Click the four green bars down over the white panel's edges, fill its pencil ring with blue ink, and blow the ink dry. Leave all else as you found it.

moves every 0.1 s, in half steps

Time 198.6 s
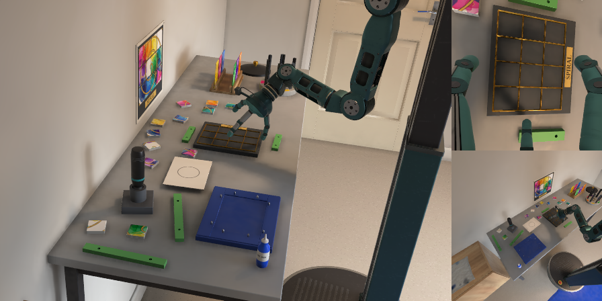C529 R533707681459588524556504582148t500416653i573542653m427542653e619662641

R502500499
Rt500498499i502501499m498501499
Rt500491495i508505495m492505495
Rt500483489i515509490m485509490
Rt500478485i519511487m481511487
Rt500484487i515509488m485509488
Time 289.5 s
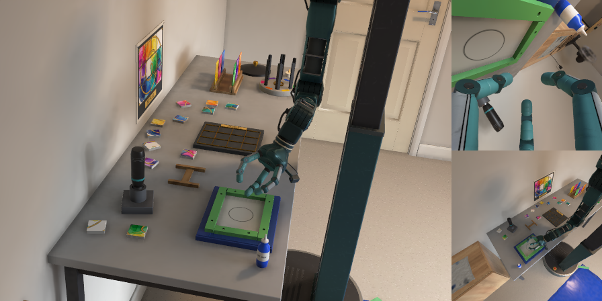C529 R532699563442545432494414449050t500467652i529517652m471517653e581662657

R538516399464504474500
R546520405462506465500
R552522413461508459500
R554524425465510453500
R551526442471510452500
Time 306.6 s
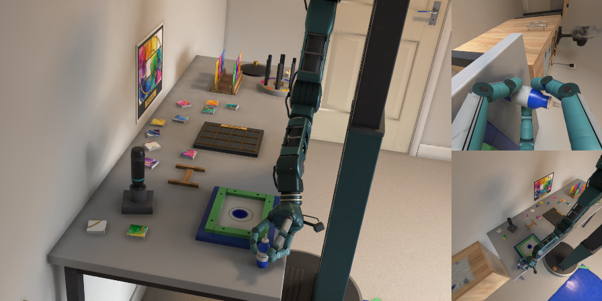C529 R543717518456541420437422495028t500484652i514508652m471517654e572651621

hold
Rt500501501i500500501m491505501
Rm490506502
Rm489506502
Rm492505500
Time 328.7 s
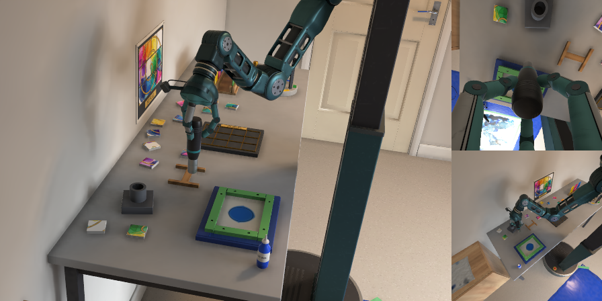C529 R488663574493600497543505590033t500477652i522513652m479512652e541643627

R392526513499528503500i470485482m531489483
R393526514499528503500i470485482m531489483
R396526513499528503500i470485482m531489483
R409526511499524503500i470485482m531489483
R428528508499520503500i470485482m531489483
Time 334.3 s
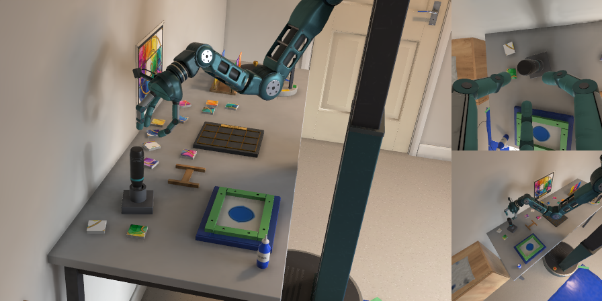C529 R460665584465591477561541568054t500465652i531518652m469518652e542649639

hold
hold
R500500500
hold
hold
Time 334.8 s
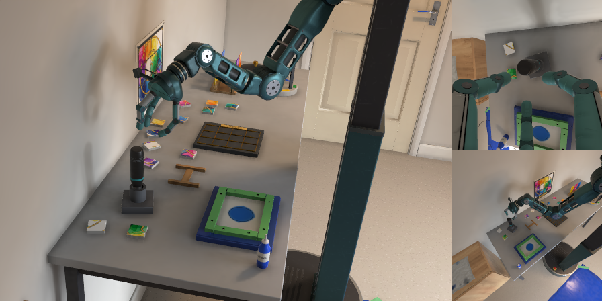C529 R460665584465591477561541568054t500465652i531518652m469518652e542649639

hold
hold
hold
hold
hold
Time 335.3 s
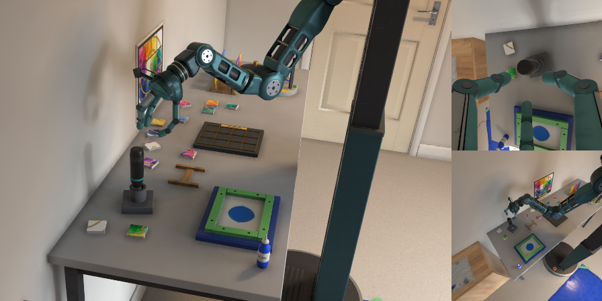C529 R460665584465591477561541568054t500465652i531518652m469518652e542649639

done
